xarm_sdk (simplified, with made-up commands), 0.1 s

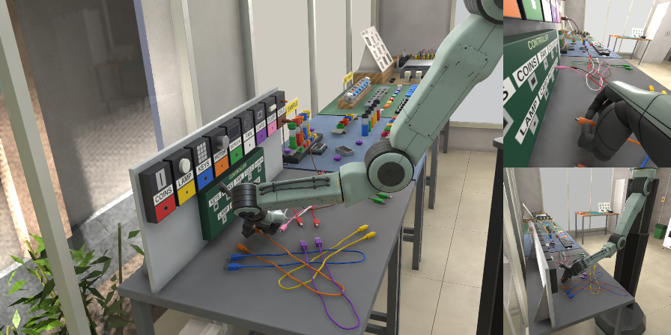R 496 -403 870, 19 -46 -87, -92 -38 0, 1, tips 22 41 128, 25 67 130, 8 55 74, -14 52 66. Base. Camera 831 767 1550, -26 -89 -36, -95 31 -8
arm.set_servo_cartesian([495.5, -402.8, 869.8, -180.0, -29.5, -67.6])
arm.set_gripper_position(5)
arm.move_thumb(22.2, 40.9, 128.3)
arm.move_index(24.6, 66.8, 130.4)
arm.move_middle(8.3, 54.8, 74.3)
arm.move_ring(-13.5, 52.3, 66.4)
base.move(0.0, 0.0, 0.0)

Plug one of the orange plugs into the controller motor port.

arm.set_servo_cartesian([500.4, -419.1, 871.7, -179.9, -30.0, -58.6])
arm.set_gripper_position(0)
arm.move_thumb(24.2, 54.9, 121.3)
arm.move_index(27.6, 53.8, 122.4)
arm.move_middle(8.3, 54.7, 75.4)
arm.move_ring(-13.5, 51.7, 66.1)
base.move(0.2, 0.0, 0.0)
